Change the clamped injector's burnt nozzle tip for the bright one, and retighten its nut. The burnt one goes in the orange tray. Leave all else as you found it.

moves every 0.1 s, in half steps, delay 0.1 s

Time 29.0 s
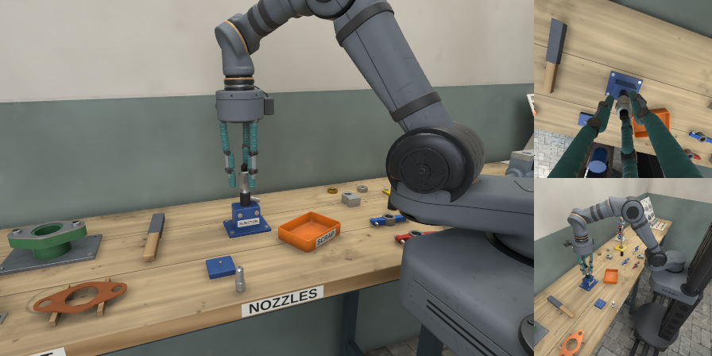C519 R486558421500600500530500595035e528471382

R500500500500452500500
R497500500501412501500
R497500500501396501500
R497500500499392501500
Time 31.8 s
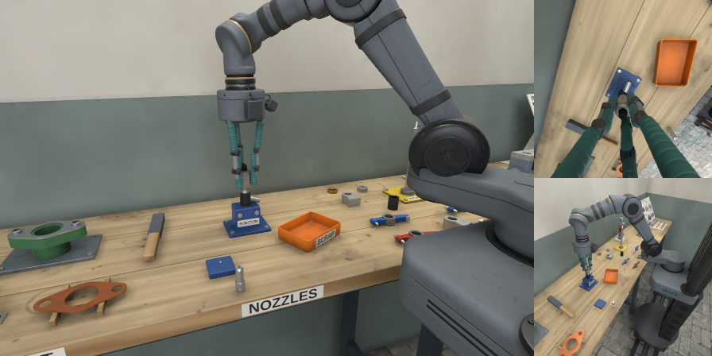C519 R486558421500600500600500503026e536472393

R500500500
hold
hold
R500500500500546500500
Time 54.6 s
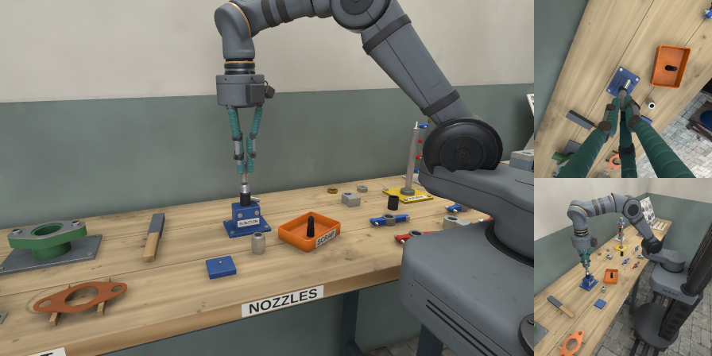C519 R486551421500600500600500503012e539474396

hold
hold
R500504500500500500524
hold
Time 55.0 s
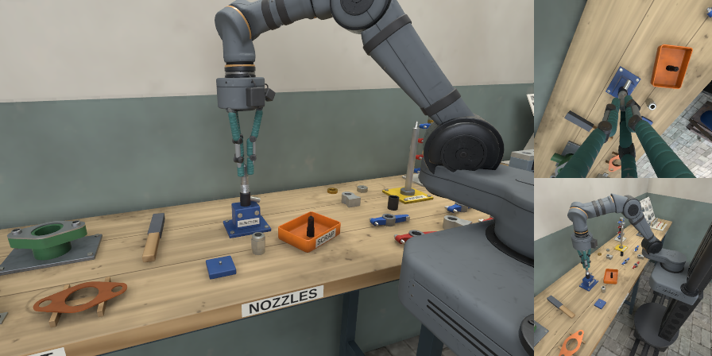C519 R486552421500600500600500503012e539474396

hold
hold
hold
hold
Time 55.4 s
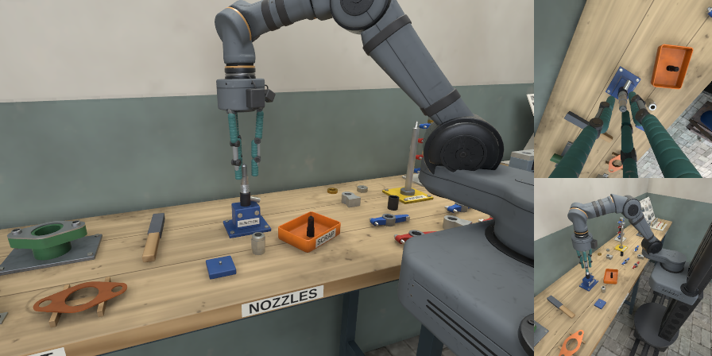C519 R486553421500600500600500503036e539474396

R500494500
R500468500
R502444496500500500509
R508446473
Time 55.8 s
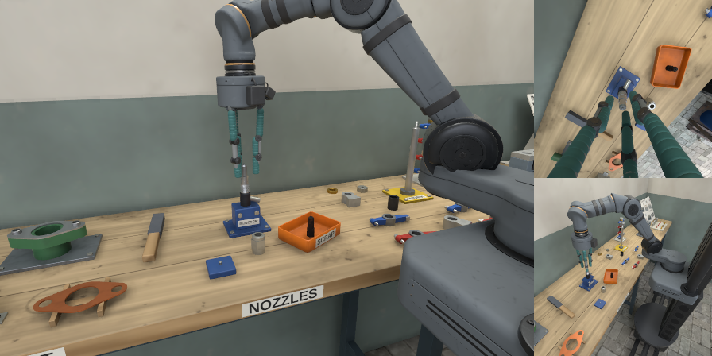C519 R486550421500600500600500503036e539473396

R514466448
R521502427
R526536417
R524562424e530492477
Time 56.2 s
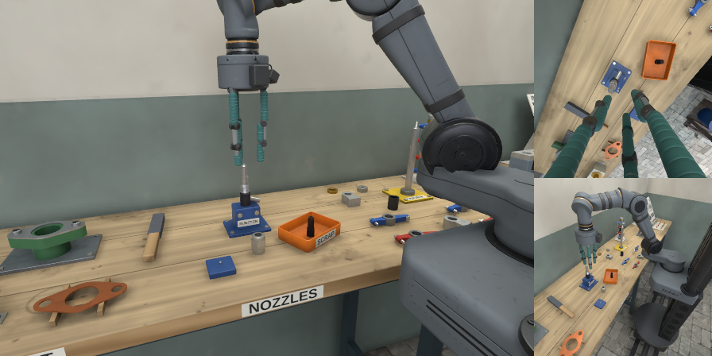C519 R489543411499600500600501503045e544469390

R520576434
R517588451
R509590466
R505574482
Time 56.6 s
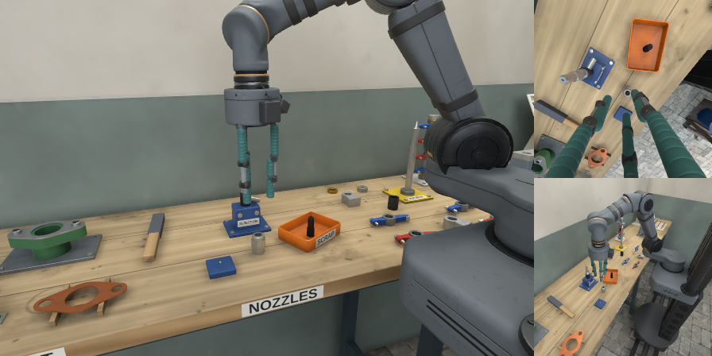C519 R493559396500600501600500503045e548468385

R503552492
R501526499
hold
hold
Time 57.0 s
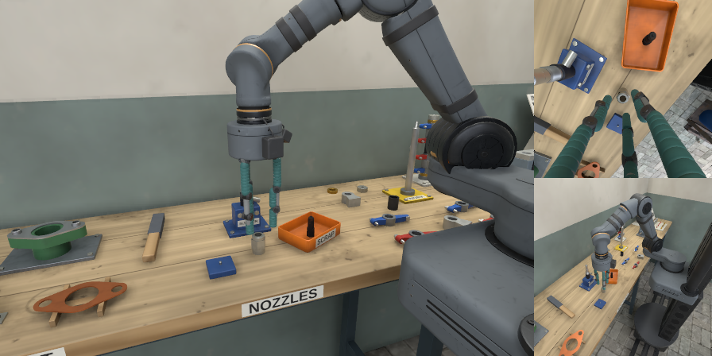C519 R494571394500600500600500503045e545470385

hold
R500518500500500500497
R500536500
R500546500
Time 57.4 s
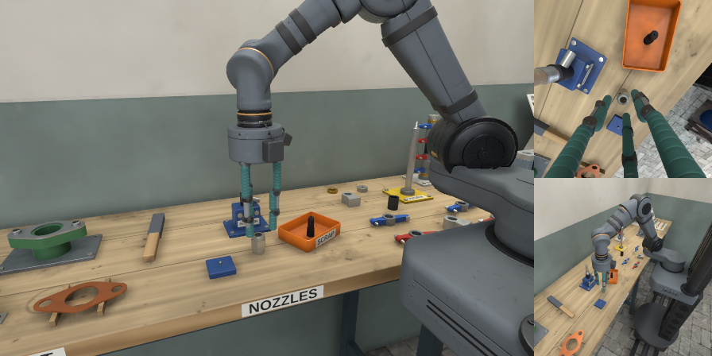C519 R494574394500600500600500503044e545471385

R499546499
R500538500
R501528499
R500514500
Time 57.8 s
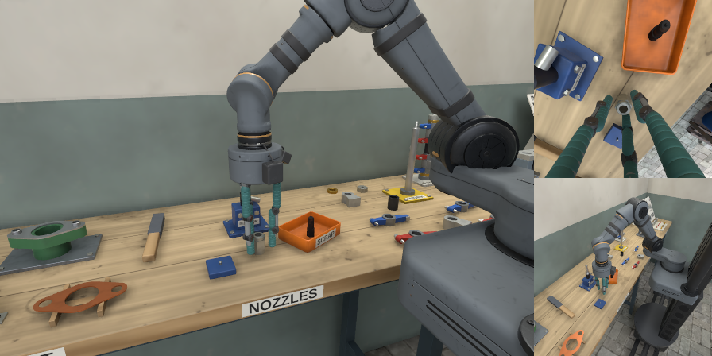C519 R493583394500600500600500503042e541474386

R500504500
hold
R500500500500500500477
hold
hold
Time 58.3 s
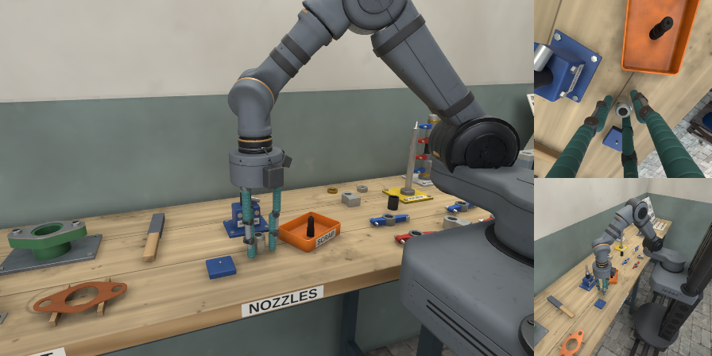C519 R493584394500600500600500503040e540475386

hold
hold
hold
hold
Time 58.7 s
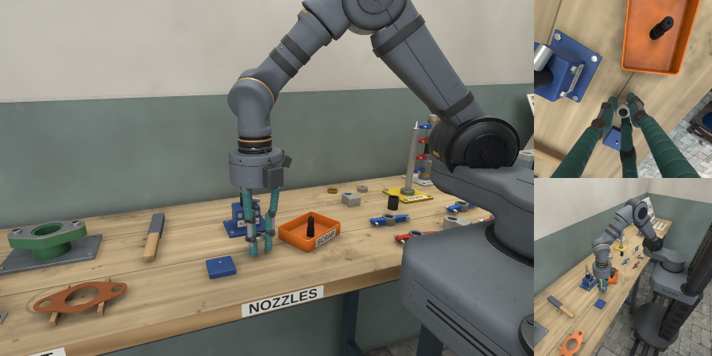C519 R493584394500600500600500503026e540475386

hold
R500500500500500500490
hold
hold
hold
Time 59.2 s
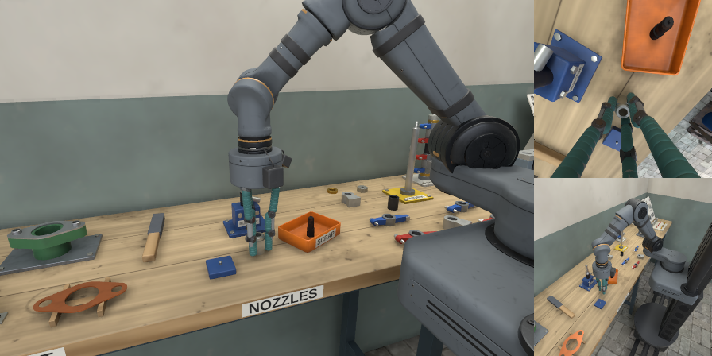C519 R493584394500600500600500503026e540475386

hold
R500468500
R499436501
R498412507
R495404513
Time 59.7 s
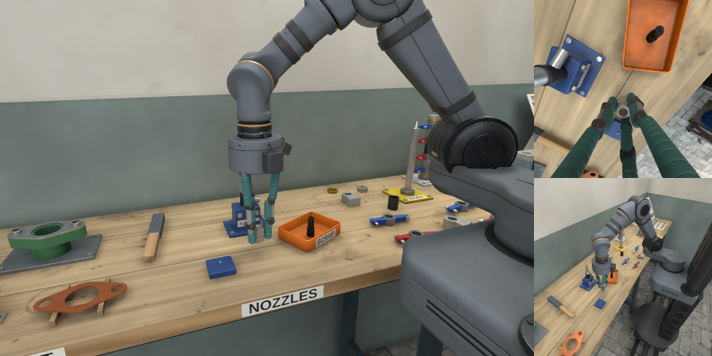C519 R493575394500600500600500503026e543472386

R491402525
R489406538
R485414553
R479424565
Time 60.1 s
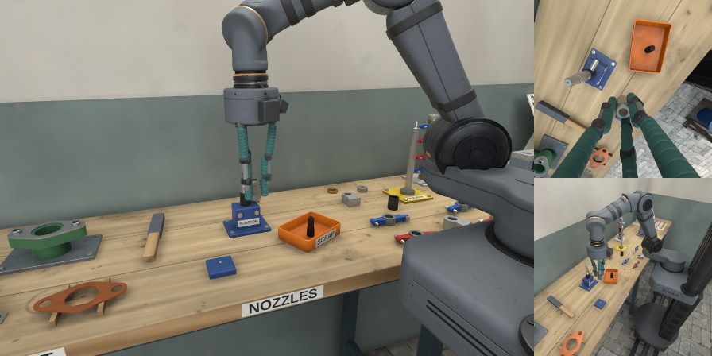C519 R492554400500600500600500503026e548468386

R476438576
R476454582
R479476567
R485494548
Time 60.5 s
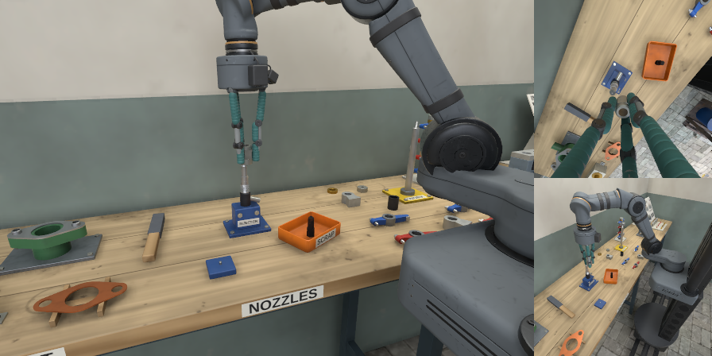C519 R487542416500600499600500503026e542470392

R491502525
hold
hold
hold
